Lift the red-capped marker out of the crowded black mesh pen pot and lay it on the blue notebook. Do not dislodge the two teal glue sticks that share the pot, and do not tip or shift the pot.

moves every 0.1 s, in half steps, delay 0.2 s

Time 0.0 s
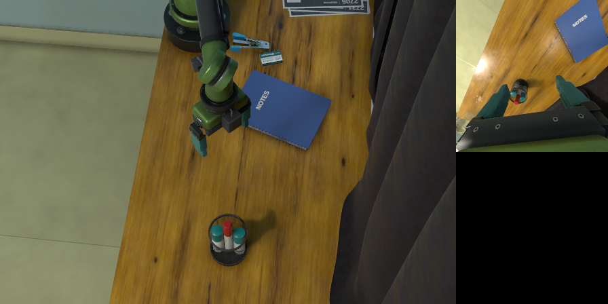C561 R491813430500600500578500562094e479751506

hold
R499502496497500497500
R496506491493498492500
R493512481488494486500
R487518473482492477500
R486522469478490472500
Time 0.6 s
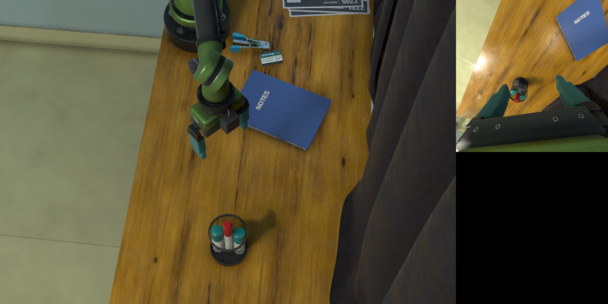C561 R490814427506600495577499564094e477750507

R485524467475490471500
R485524467475490471500
R486524469475490471460
R486524469475490471460
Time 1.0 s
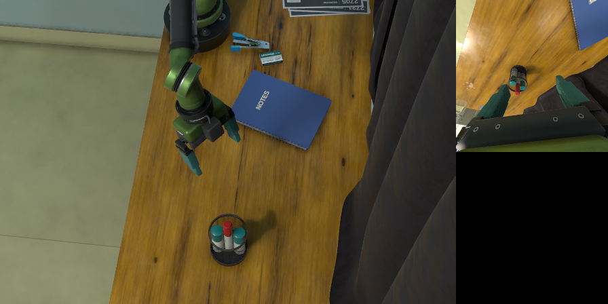C561 R487820421527594480571494570094e471750508

R484524470475490471460
R484524472475490471500e467514483
R484524472475490471463e476518477
R487524473475490471500e475522471
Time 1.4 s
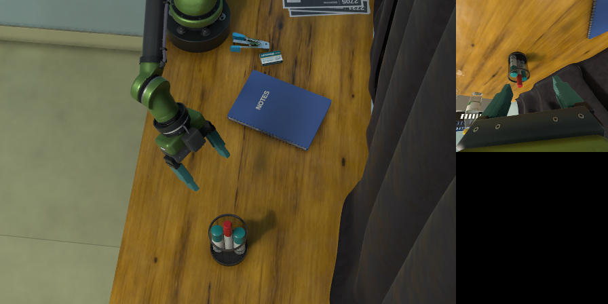C561 R483825414548581467564493576068e463752506

R485524474475490469500e473528465
R487524473475490469500e474534461
R485524474475490471500e472540457
R487522473475490471500e473546455
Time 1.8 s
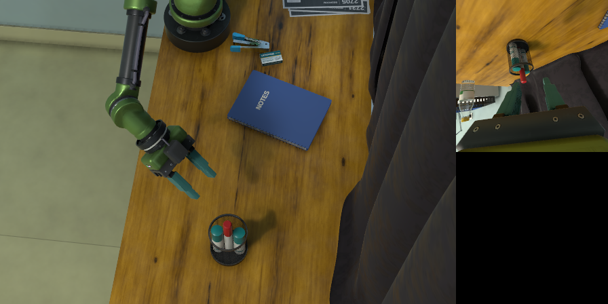C561 R480830408567562459557493582045e458758498

R488524475475490471500e474554452
R490526476475490471500e476560451
R492526475475490471500e481566452
R496520480480492476500e486558460
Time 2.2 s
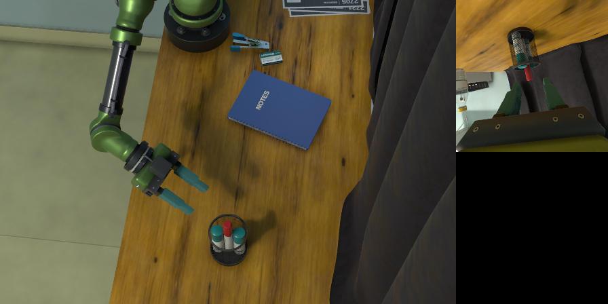C561 R478835403581538456549496587045e453769488

R502514488487496484500e494540474
R502508495493498492500e501520487
R503506497497498497500e505512491
Re505506496
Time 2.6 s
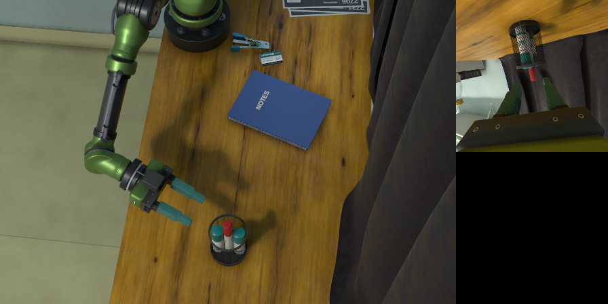C561 R478839400587522456545500589045e451778482

R500502500499500498500
hold
hold
R502500499
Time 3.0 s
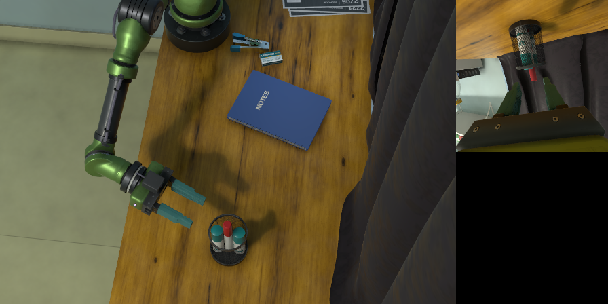C561 R478839400588520456545500590045e451779481

R513504495
R528508489
R544510480
R554510474501500502500
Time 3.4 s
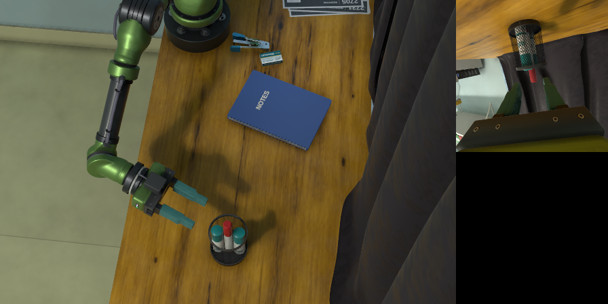C561 R481840399588520456545500590045e453780481

R552506475
R543502478500500500480
R531500486
R518500491
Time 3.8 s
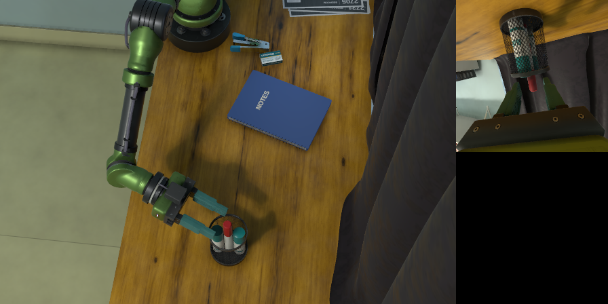C561 R491841394588521457544500590045e458782478

R507500497
R502500499
hold
R500500500500502500474
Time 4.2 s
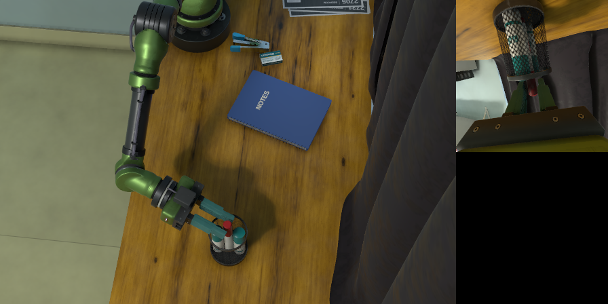C561 R494841393588521457544500590025e459782478

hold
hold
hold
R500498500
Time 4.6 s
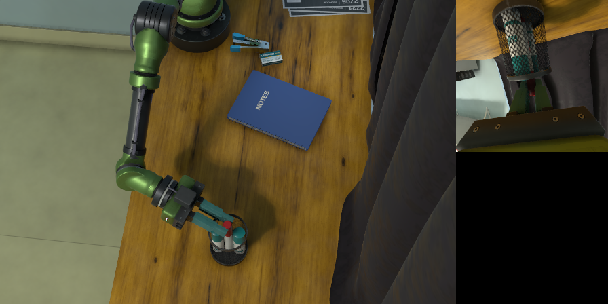C561 R494841393587521456545500589016e459782478

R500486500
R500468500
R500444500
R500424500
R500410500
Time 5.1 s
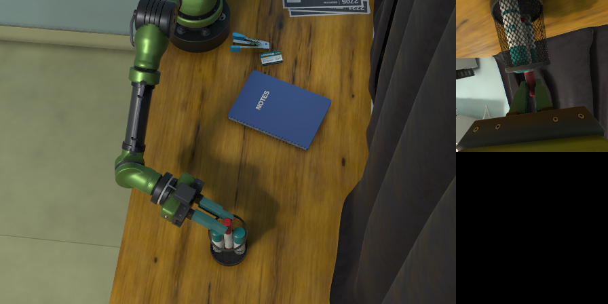C561 R494835392587521456545500589017e460778480

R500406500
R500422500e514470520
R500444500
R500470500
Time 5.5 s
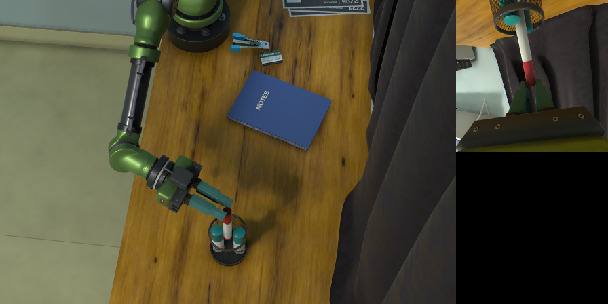C561 R494816392587521456545500589018e462770485

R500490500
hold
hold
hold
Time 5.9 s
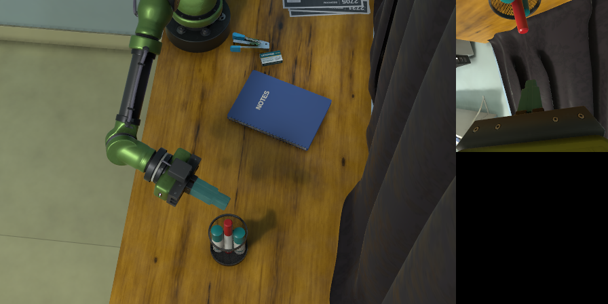C561 R494812392587521456545500589000e463768486

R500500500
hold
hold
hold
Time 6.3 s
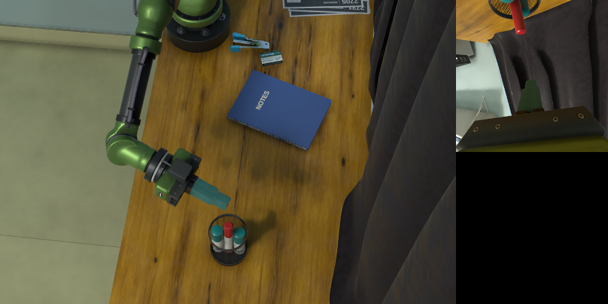C561 R494813392587521456545500589000e463768486

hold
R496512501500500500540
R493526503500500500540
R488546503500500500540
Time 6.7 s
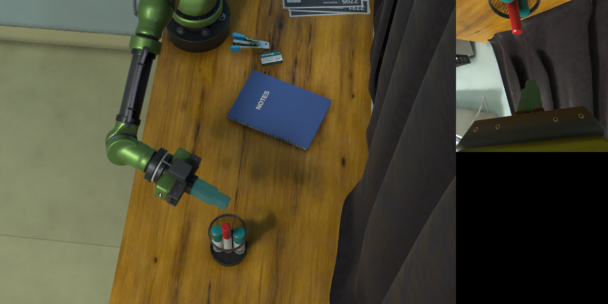C561 R494813393587521456545500589000e462769486

R484560504500500500540
R484568504500500500540
R490568502500500500531
R495568498
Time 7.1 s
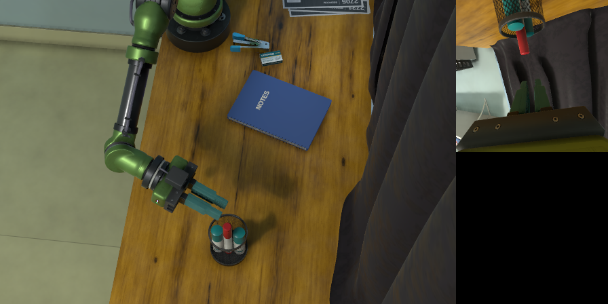C561 R491825393587521456545500589029e460773483

R502564495
R510552492
R515538490500500500480
R516522491
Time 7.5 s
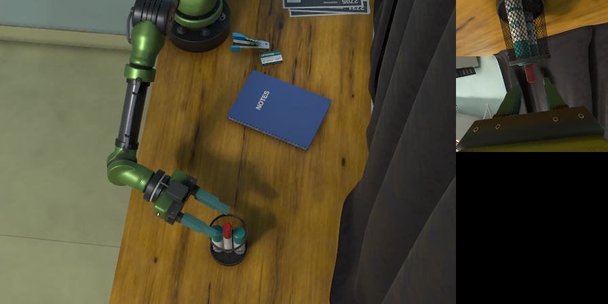C561 R491838392587521456545500589046e458781479

R512510493
R505504496
hold
hold
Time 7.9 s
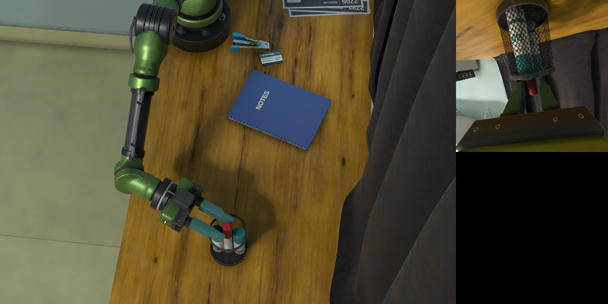C561 R493842391587521456545500589026e459784477

R500500500500500500474
hold
hold
hold
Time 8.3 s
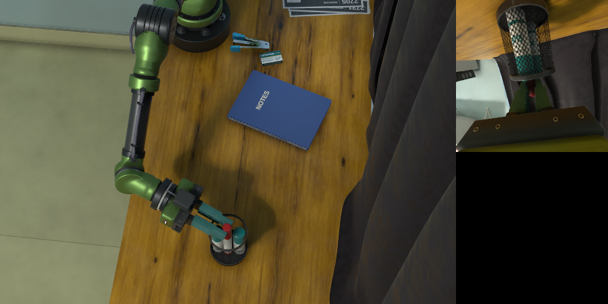C561 R493842391587521456545500589016e459784477

R500496500
R500484500
R500468500
R500446500
R500424500
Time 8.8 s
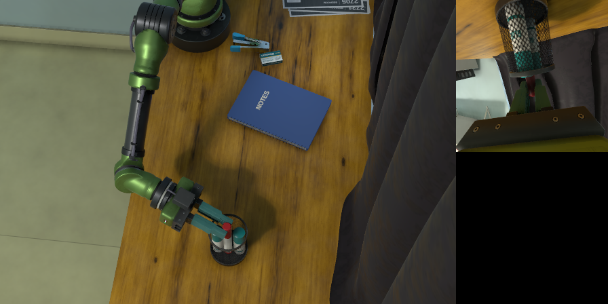C561 R493838391587521456545500589016e459782478

R500410500
R500406500
R500420500e514468520
R501444502
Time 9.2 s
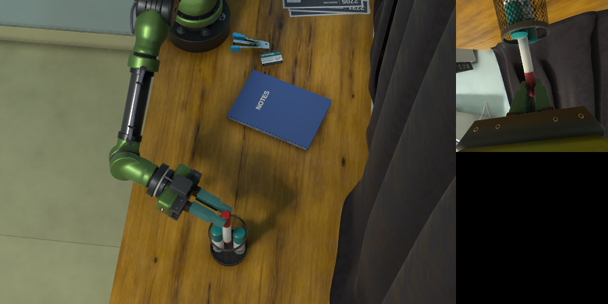C561 R493820391587521456545500589016e461773483

R503470501
R500490500
hold
hold
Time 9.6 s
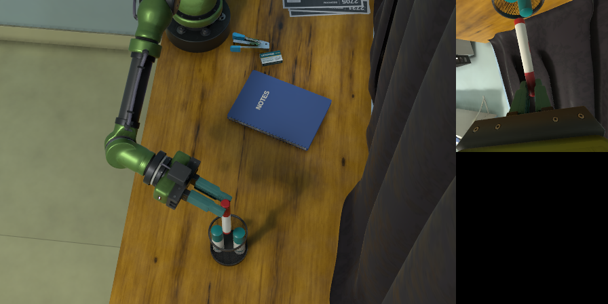C561 R494813391587521456545500589016e462770485

R507500512502500506500
R516502530505498513500
R532504552509498522500
R541508570512496530500
R545514579514496535500
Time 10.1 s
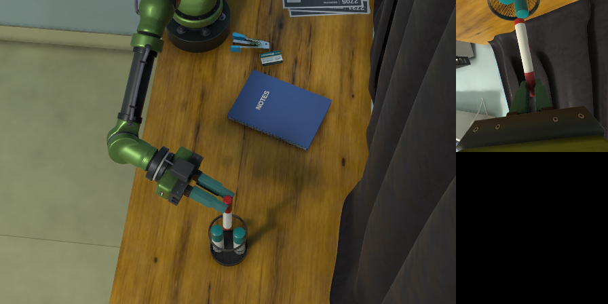C561 R496813395586527457544501590016e466764490

R543520582515496537500
R543524582517496536500
R543528582517496536500
R541532581515496537500
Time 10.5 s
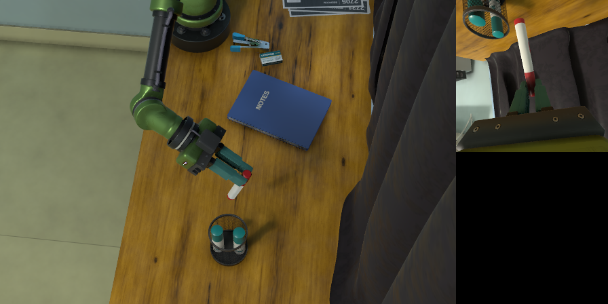C561 R505816412577552463542503591016e474752505

R540534579515496537500
R540538579517496536500
R540540579517496536500
R538542578514496535500
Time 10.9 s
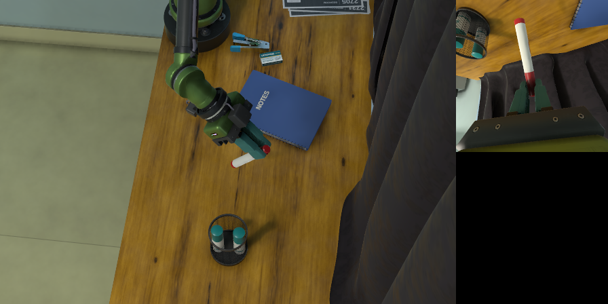C561 R514823430560575472539504592016e480746517

R537544576514496535500
R534548575516496535500
R533550573517496536500
R533554571515498537500
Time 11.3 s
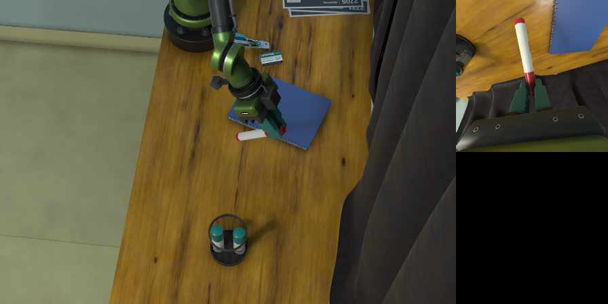C561 R522832446539590482535504594016e484744524

R530556570515498537500
R529560566516496535500
R527562562516496535500
R524566559515498537500e573530488
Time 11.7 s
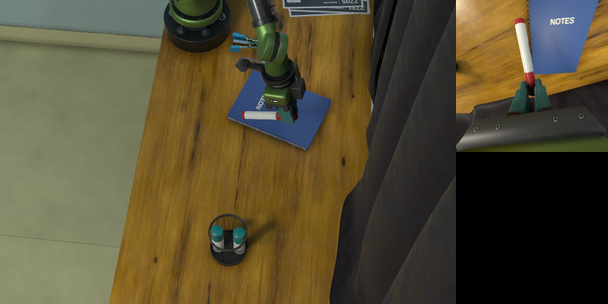C561 R528844461513599493532503595016e493746524

R522570556514498535500e579536488
R519568546511498528500
R514562535508498520500
R511544522
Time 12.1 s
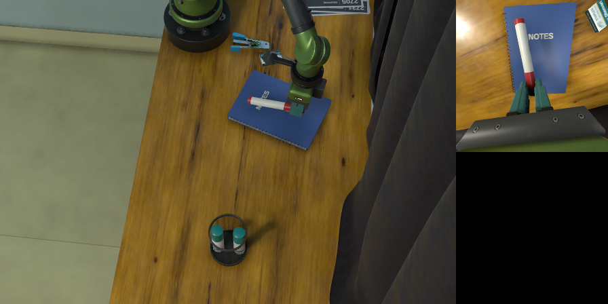C561 R533859474487599503529501596016e508753521

R506526510
R503514503502500499500
R501508502
R501504502500500500500
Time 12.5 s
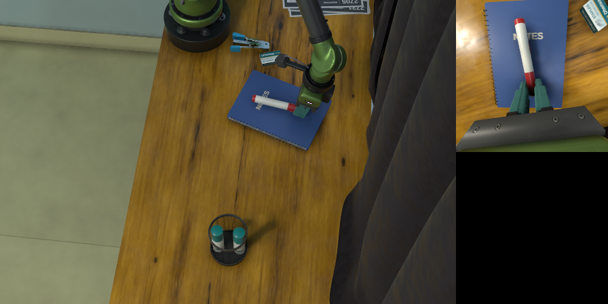C561 R535867478481598505529500596016e513757519

hold
hold
R500500500500500500500
hold
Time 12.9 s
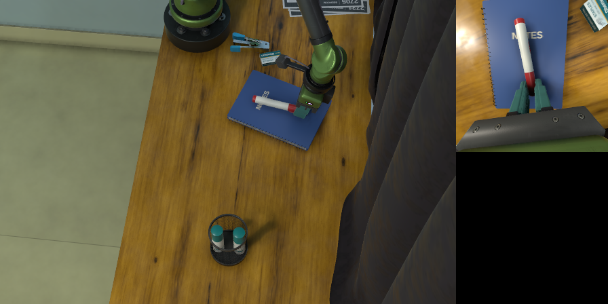C561 R535867478480598506529500596016e514757520

hold
hold
R500500500500500500524
hold
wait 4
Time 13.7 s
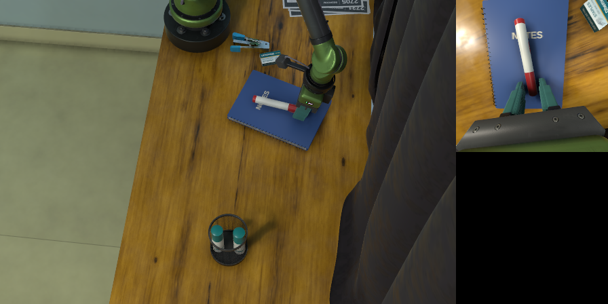C561 R535867478480598505529500596040e514757520

hold
R500488500
R501470502
R500444500
R500422500
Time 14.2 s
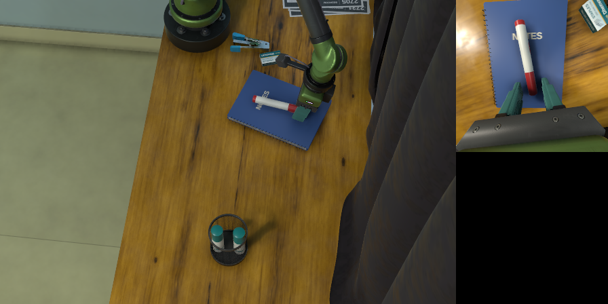C561 R535864478480598506529500596040e512756521

R500416500
R500422500
R500442500
R500466500
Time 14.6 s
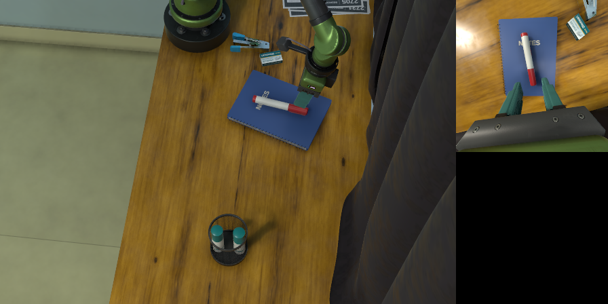C561 R535848478480598505529501596040e505750526

R500484500
hold
hold
hold
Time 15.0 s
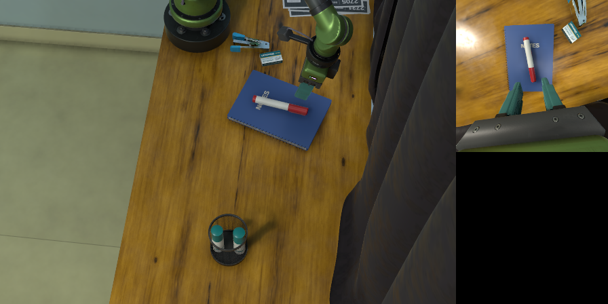C561 R535843478480598505529500596040e503749527

hold
hold
hold
hold
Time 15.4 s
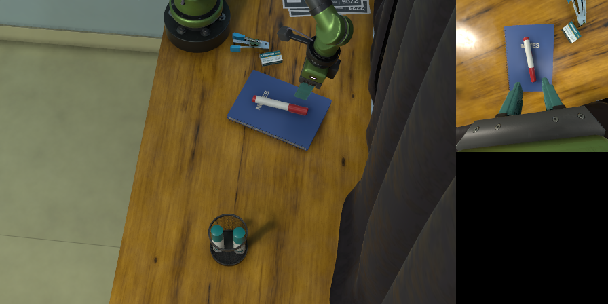C561 R535843478480598505529500596040e503749527

hold
hold
hold
hold
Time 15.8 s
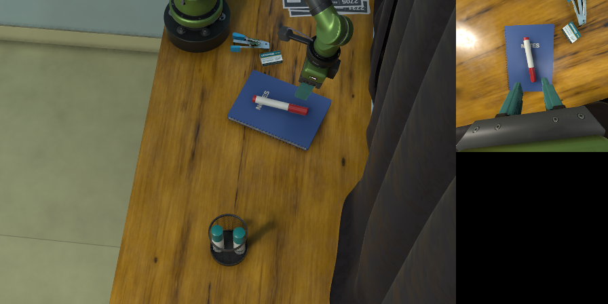C561 R535843478480598505529500596040e503749527

done
